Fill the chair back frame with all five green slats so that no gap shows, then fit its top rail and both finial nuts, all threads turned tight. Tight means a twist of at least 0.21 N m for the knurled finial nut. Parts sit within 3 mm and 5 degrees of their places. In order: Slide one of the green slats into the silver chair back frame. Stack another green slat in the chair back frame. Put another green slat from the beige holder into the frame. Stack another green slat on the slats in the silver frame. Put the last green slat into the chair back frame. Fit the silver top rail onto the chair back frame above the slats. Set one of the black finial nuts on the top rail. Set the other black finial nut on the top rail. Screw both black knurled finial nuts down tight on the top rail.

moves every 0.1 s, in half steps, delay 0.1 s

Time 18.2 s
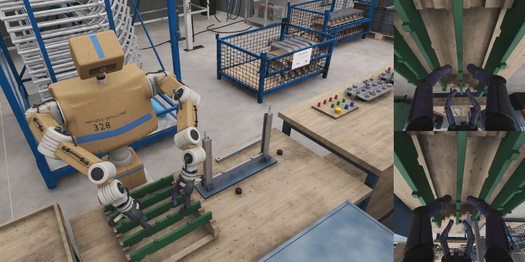C535 R441724425532593520447500585029t500476646i500522647e372642447 L470724443468593481552500415030t500523646i500477647e481642514

hold
L499496502
L497496501
hold
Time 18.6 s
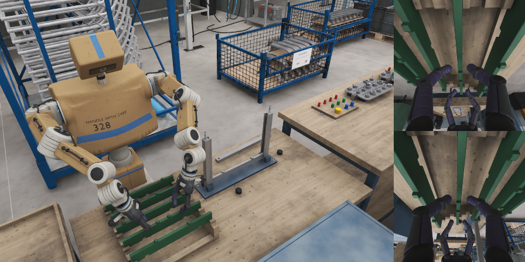C535 R441724424532593520447500585029t500476646i500522647e372642447 L470724442469593480553500415030t500523646i500477647e480642514

hold
hold
R498520503t500505500i500494500 L497520505t500495500i500505500
R498542503 L498542503
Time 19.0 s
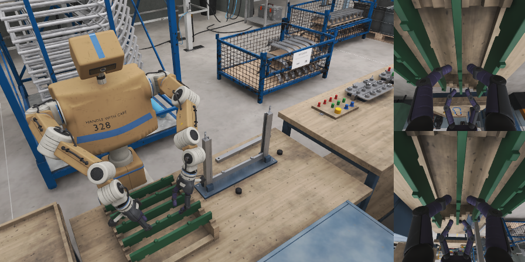C535 R441726424532593520447500585027t500477646i500521647e372643447 L470726442469593480553500415028t500522646i500478647e480644513

R497552501t500505500i500494500 L499550502t500495500i500505500
R497546501t500505500i500494500 L499546502t500495500i500505500
R496528502t500505500i500494500 L497528505t500495500i500505500
Rt500505500i500494500 Lt500495500i500505500
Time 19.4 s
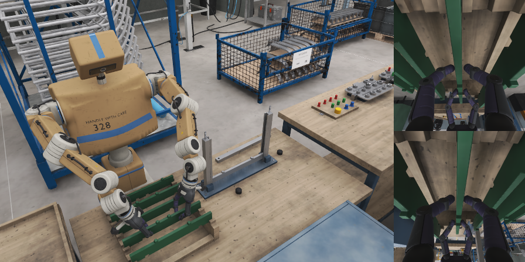C535 R441736424532593520447500585012t500484646i500514647e374651448 L470736442468593481552500415014t500515646i500484647e478651512

Rt500505500i500498499 L500496504t500495500i500505500
Rt500505500 Lt500499500i500505500
Rt500506497i500489495 Lt500497499i500505498
Rt500511494i500479490 Lt500491496i500514494
Rt500516491i500472486 Lt500484492i500522488
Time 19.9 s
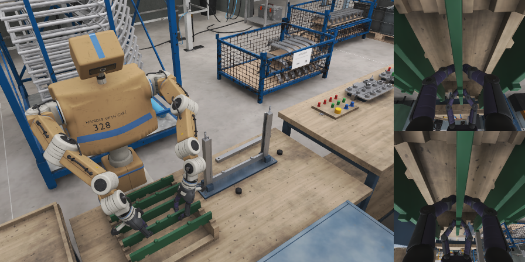C535 R441736424532593520447500585007t500488646i500512647e374651448 L470736442468593480552500415009t500513646i500488647e478651512

R497492505i500474487 L497492505t500483491i500525487
R497466505e504494505 L498468508t500483492
R495438509499500502500 L496440511501500498500
R487420522496502507500 L487420522503500495500
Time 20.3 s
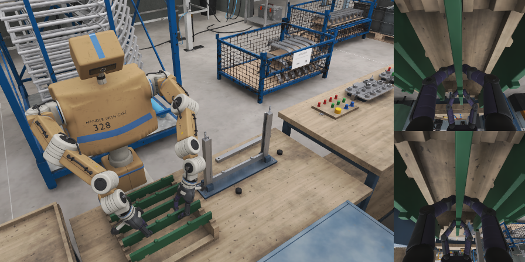C535 R441732424532593519447501585006t500488645i500511646e373647447 L470732442469593480553500415006t500511645i500489646e480646513

R480410537496502511500 L479410536505500491500
R475408546495500513500 L474408543509500489500
R475410546495498513500 L473410545509500489500
R475408546495500513500 L473408545509500489500
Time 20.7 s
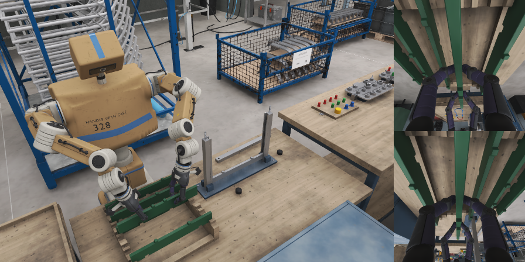C535 R437714431525596515448501585006t500488645i500511646e369630448 L466714449475596484553499415006t500511645i500489646e481628518

R475408546495500513500 L473408545510500487500
R475410546494500515500 L473410545510500487500
R475408546494500515500 L473410545510500487500
R477408547494500515500 L474410543509500489500
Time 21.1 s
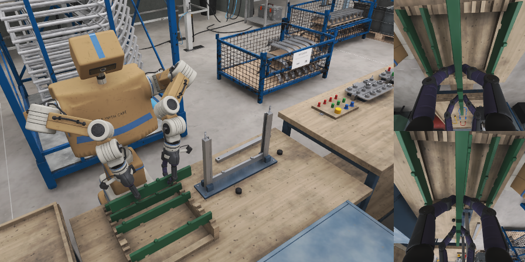C535 R432694440516598510447501585006t500488645i500511646e367615455 L460694457485598489553499415006t500511645i500489646e476613523

R476410544494500515500 L474412543509500489500
R476410544494500515500 L474410543510500487500
R477410547495500513500e512446574 L473410542510500487500
R475410546493500512500 L473410542510500487500
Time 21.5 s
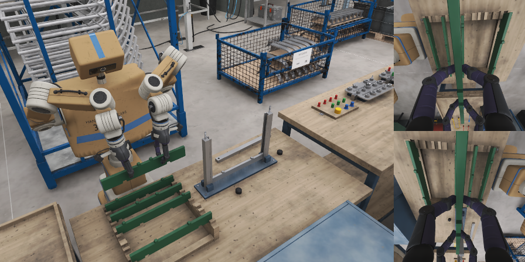C535 R427675449507600504447500585006t500488645i500511646e368602468 L455675466494600495553499415006t500511645i500489646e464601529

R477418542493500512500 L474418540509500489500
R485444529 L484446527
R496480511500500504500 L494482510
hold
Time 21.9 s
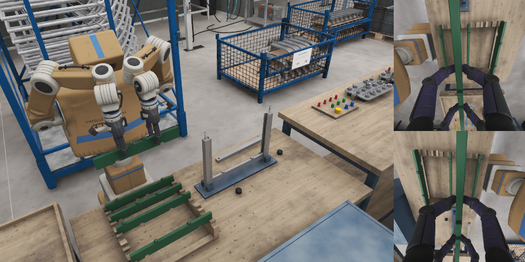C535 R423661456501600500447501585006t500488645i500511646e369597479 L451662473500600499553499415006t500511645i500489646e454596533

hold
hold
L497496505
B500502500
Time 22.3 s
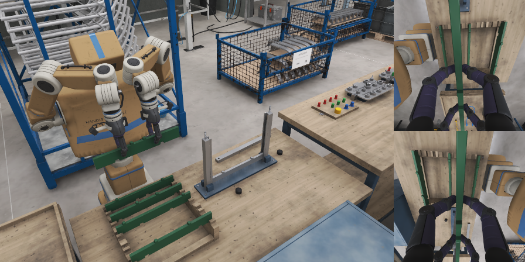C535 R424662455500600500447500585006t500488645i500511646e370597480 L451662472499600500553500415006t500511645i500489646e454596533

B500508500
B500516500
R503498507 B500525500
B501534500
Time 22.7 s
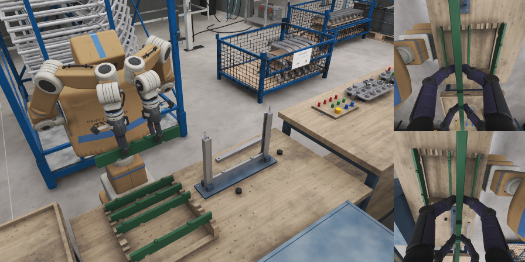C535 R427662457500600500447500585006t500488645i500511646e375597483 L455662475500600500553500415006t500511645i500489646e460596536

B501542500
B500549500
Ri500476488 B500555501
B501559501
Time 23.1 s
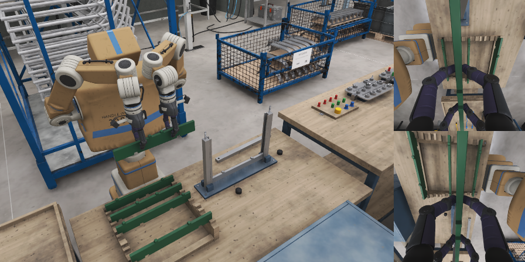C535 R444662468500600500447500585006t500488645i500511646e393597494 L472662485499600500553500415006t500511645i500489646e478596547

B501565500
B501567500
B501571501
B500572501
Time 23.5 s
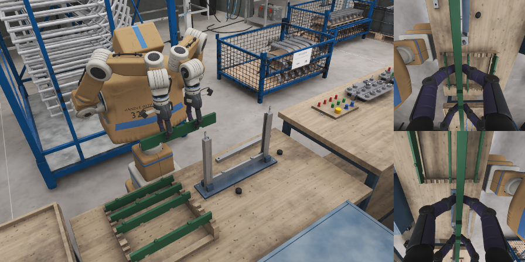C535 R468662482500600500447500585006t500488645i500511646e418597508 L496662499500600500553500415006t500511645i500489646e502596561

B500570501
B501569500
B501565500
L496498500501500498500 B500562500
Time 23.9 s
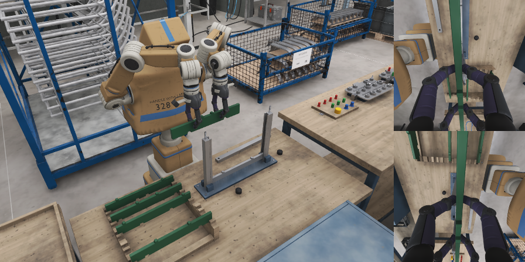C535 R494662498500600500447500585006t500488645i500511646e443597524 L522662515499600500553500415006t500511645i500489646e528596577

B500556501
B501551501
B501544500
B500536500
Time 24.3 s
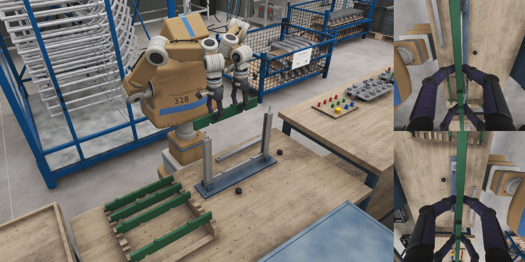C535 R515662510500600500447500585006t500488645i500511646e462597535 L543662528500600500553500415006t500511645i500489646e546596588

B500529500
B500520500
B500510500
hold
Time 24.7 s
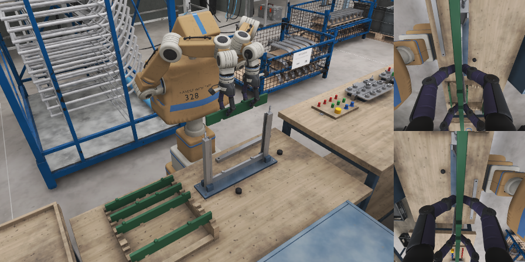C535 R524662516500600500447500585006t500488645i500511646e469597540 L552662533500600500553500415006t500511645i500489646e553596593

hold
hold
hold
hold
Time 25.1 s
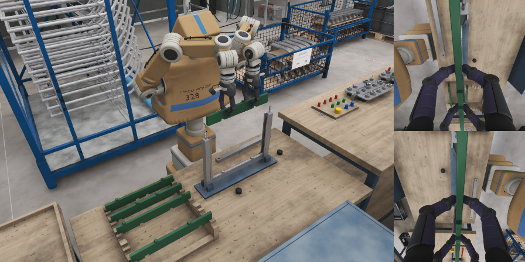C535 R524662516500600500447500585006t500488645i500511646e470597540 L552662533500600500553500415006t500511645i500489646e554596593

hold
hold
R496514491499502502500 L500516488499502502500
R497534482498504503500 L502538478499504502500
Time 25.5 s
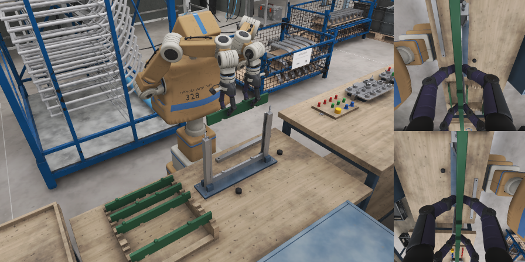C535 R524662516500600500447500585006t500488645i500511646e470597540 L552662533500600500553500415006t500511645i500489646e554597592

R499546486497504505500 L501552482498504503500
R499546497 L500552496496502502500
R500538504496500502500 L499542506
R499526506497500501500 L499528506
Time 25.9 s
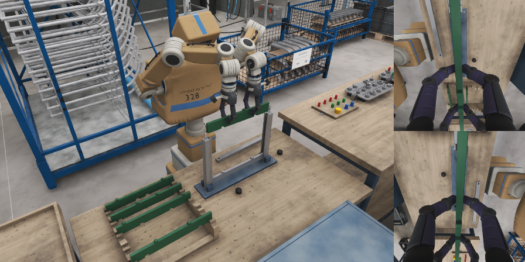C535 R524672513497600499449500586006t500488645i500511646e471601534 L552673529497600499551500414006t500511645i500489646e562601589

R500514507 L501514505
R503506507 L505506508
R504510505502500497500 L504508505501500498500
R501518503503500495500 L501512503503500495500
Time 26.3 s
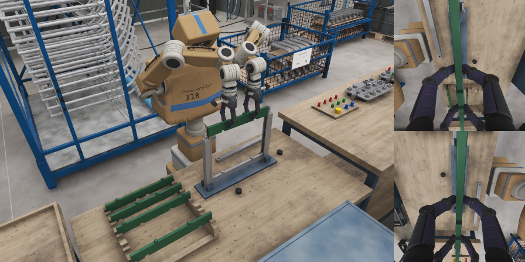C535 R525676514497600498449500586006t500488645i500511646e471602532 L553677530497600498551500414006t500511645i500489646e564602589

R496520502 L497516501
R496518502501500498500 L496516502502500497500
R496510502501500498500 L498508503
Lt500485493i500525486
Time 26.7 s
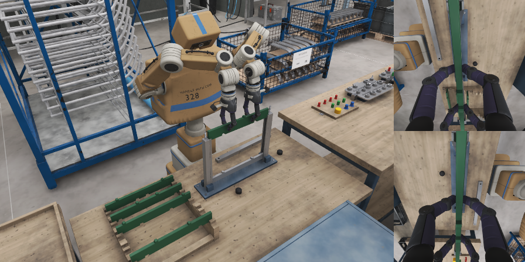C535 R525680513500600500449500586006t500488645i500510646e469604528 L553680530500600500551500414006t500511645i500489646e563603587

hold
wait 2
L499498502
hold
R495498504
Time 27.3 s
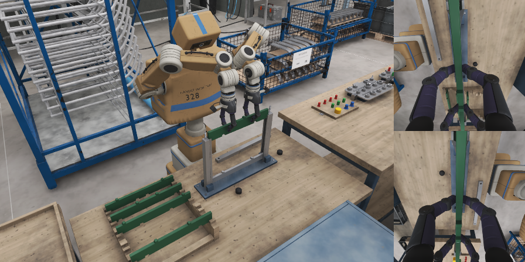C535 R525680513500600500449500586006t500488645i500510646e469604527 L553681530500600500551500414006t500511645i500489646e563603587

hold
R496498502t500517491i500477489
hold
hold
R496516502 L499514502502500501500
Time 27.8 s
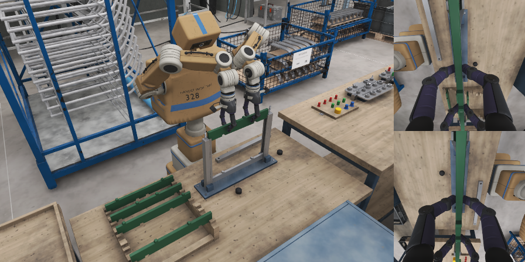C535 R524681513500600500449500586006t500488645i500510646e468604527 L553681530500600500551500414006t500511645i500489646e563603587

R496536502501502503500 L499534502
R496558502 L499558502
R496574502 L499572502
R495580504500500500500 L499580502
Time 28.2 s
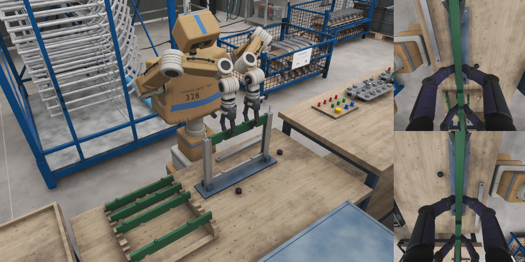C535 R524692513499600501449499586006t500487645i500510646e470610522 L553693530499600501551501414006t500511645i500489646e567609584

R495582504 L499580502500500500500
R495582501 L498578503
R495584501 L498580503
R496584502 L499582502
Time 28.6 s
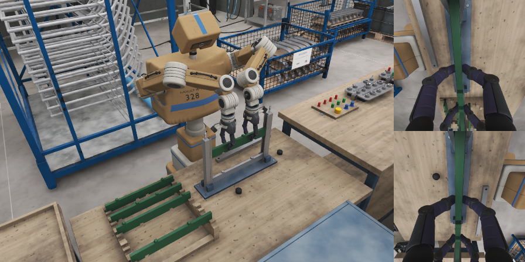C535 R524710513499600501449499586006t500487645i500510646e472620516 L553711530499600502551502414006t500511645i500489646e571619579

R496582502 L499580502
R495584501 L499578502
R495580501 L499574502
R496562502 L499558502
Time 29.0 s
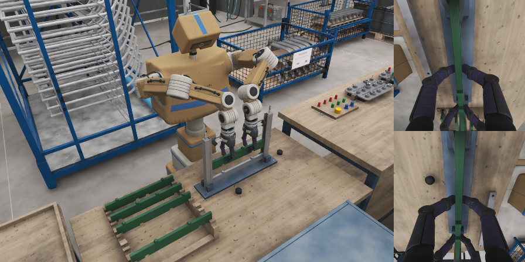C535 R524728513499600501449499586006t500487645i500510646e476631513 L553729530499600502551502414006t500511645i500488646e573631574

R496540502 L499536502
R495526501 L499524502
R496522502 L499520502
R496514502 L499510502
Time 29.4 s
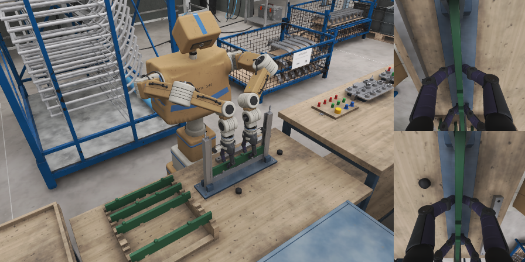C535 R524735513499600501449499586006t500487645i500510646e477636513 L553736530499600501551502414006t500511645i500488646e572636573

hold
hold
Rt500514494i500483493 Lt500488495i500520491
R496500502500498500500t500505498i500494498 Lt500496499i500507498
Rt500499500i500501500 Lt500501500i500499500
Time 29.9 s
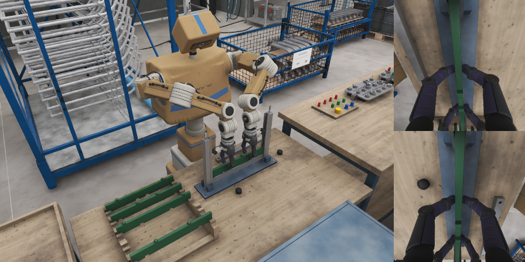C535 R524736513500600501449499586006t500487645i500510647e477637512 L553736530499600501551501414007t500511646i500488646e572636573

R496492502500500500500t500497500i500503500 L499492502t500503500i500497500
R496458502t500496500i500505500e496468507 L498458503t500505500i500496500
R496420502t500489500i500513500 L498420503t500511500i500490500
R498400503t500492500i500511500 L500400504t500509500
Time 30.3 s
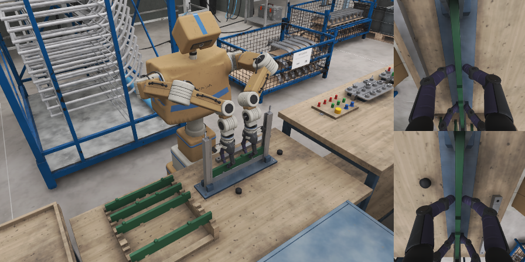C535 R524728513500600501449499586019t500480646i500516647e475630513 L553728530499600501551501414019t500518646i500482647e573630574

R498398503t500496500i500507500 L498398503i500495500
R499402502 L499400502
R499402502t500501500 L499400502
R499398502 L499398502
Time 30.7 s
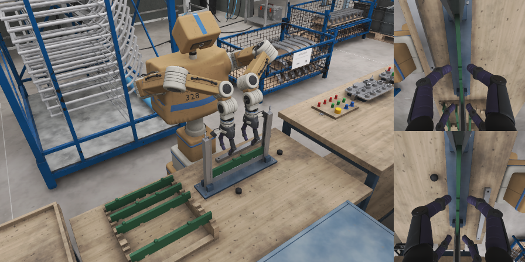C535 R524706513500600501449500586030t500476646i500523647e471617517 L553706530499600501551501414030t500523646i500477647e571617580

R497402501 L498402503
R499400502 L498400503
R498402503 L500400504
R497400505 L499400506
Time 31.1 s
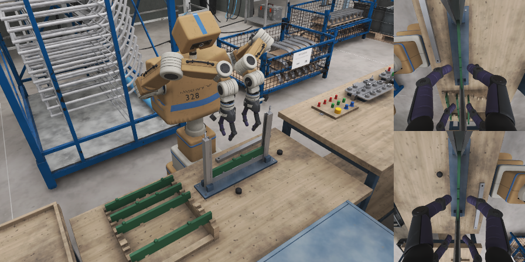C535 R524685513500600501449499586029t500476646i500523647e469607524 L553685530499600501551501414030t500523646i500477647e566607585

R496400507 L495400509
R493402512500498500500 L491402515498498499500
R490412517497496501500 L489412522498496499500e453462532
R492444514 L491444518
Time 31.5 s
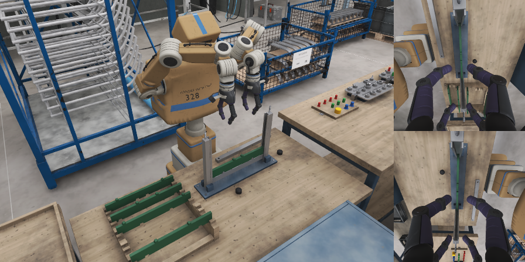C535 R523665515500600500448500585029t500476646i500523647e468598536 L551665532500600500552500415030t500523646i500477647e556598592

R496478507500498500500 L497480510501498498500
hold
hold
hold
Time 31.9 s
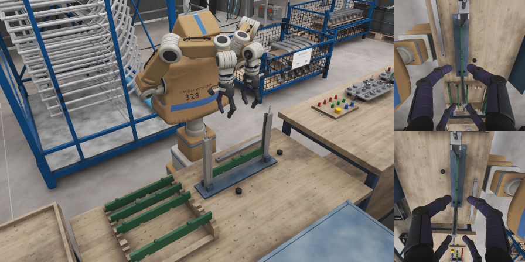C535 R523663515500600500447500585029t500476646i500523647e469597538 L551662533500600500553500415030t500523646i500477647e553597592

hold
R497498505 L499496506
R497498505 L499498506
hold
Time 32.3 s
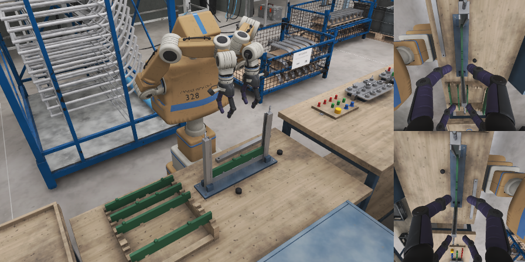C535 R522662516500600500447500585029t500476646i500523647e468597538 L551662534500600500553500415030t500523646i500477647e554596593

hold
hold
B500499500
B499493500
B497485500
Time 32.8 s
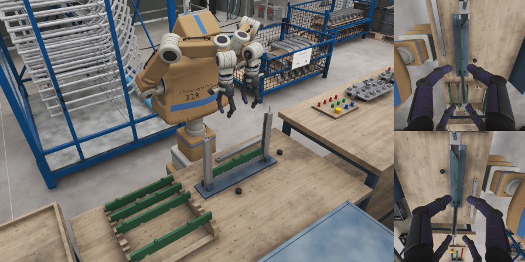C535 R522662516500600500447500585029t500476646i500523647e467597538 L550662533500600500553500415030t500523646i500477647e553596592

B495478500
B493470500
B492463500
B491456500
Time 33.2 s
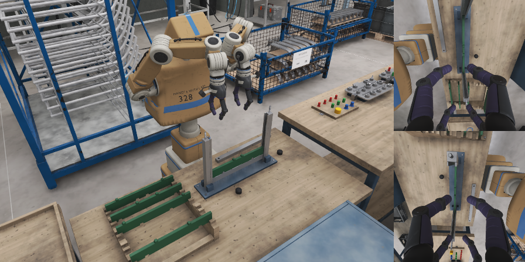C535 R510662512500600500447500585029t500476646i500523647e455597533 L538662529500600500553500415030t500523646i500477647e541596588

B489450499
B488445499
B488442500
B487437500
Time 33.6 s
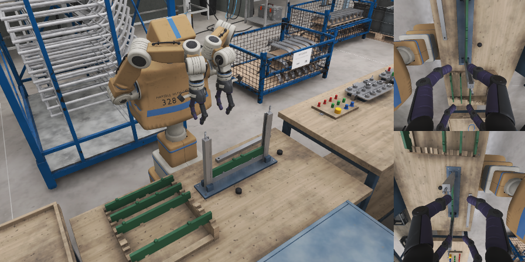C535 R487662503500600500447500585029t500476646i500523647e433597525 L516662521500600500553500415030t500523646i500477647e518596580

B486437499
B485434499
B486433500
B486434500
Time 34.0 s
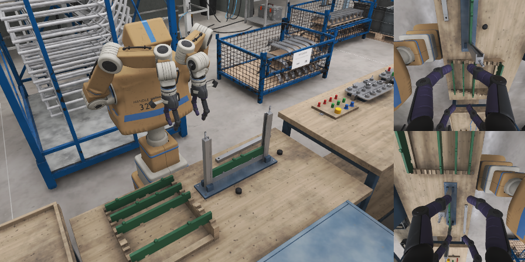C535 R460662494500600500447500585029t500476646i500523647e406597516 L488662511500600500553500415030t500523646i500477647e491596570

L499498502 B486436499
B487438499
B488442500
B488446500
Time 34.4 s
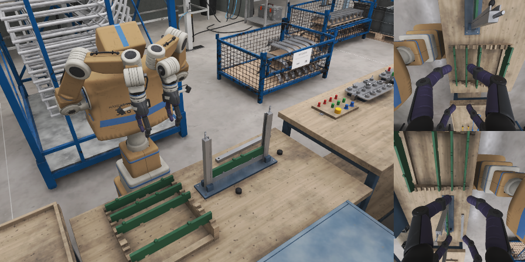C535 R434662484500600500447500585029t500476646i500523647e380597506 L462662502500600500553500415030t500523646i500477647e465596561

B490453499
B491457499
B492465500
B494472500
